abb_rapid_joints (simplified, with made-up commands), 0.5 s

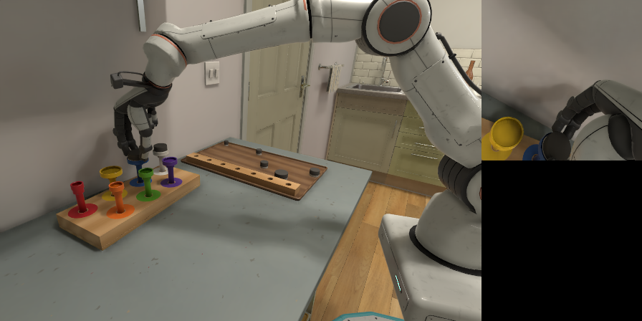R joints -5 35 68 -40 52 29, 843 22 985, 3 -1 -100, 91 -41 4, 39, tips 20 37 176, 34 97 178, 9 99 177, -15 61 80, -31 59 73. Torso joints 441. Base. Camera 405 593 1248, 24 -89 -39, -96 -27 3
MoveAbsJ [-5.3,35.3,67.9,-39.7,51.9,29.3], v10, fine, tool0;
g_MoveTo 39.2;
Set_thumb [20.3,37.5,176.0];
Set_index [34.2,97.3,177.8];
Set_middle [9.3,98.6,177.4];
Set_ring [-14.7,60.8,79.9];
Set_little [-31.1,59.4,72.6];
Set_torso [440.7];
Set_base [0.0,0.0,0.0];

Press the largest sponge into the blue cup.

MoveAbsJ [-5.3,35.5,68.2,-39.8,51.4,29.7], v10, fine, tool0;
g_MoveTo 39.5;
Set_thumb [20.2,36.2,176.0];
Set_index [34.2,98.4,177.8];
Set_middle [9.2,99.7,177.4];
Set_ring [-14.2,60.4,79.2];
Set_little [-30.2,59.3,72.9];
Set_base [-0.1,0.0,0.0];
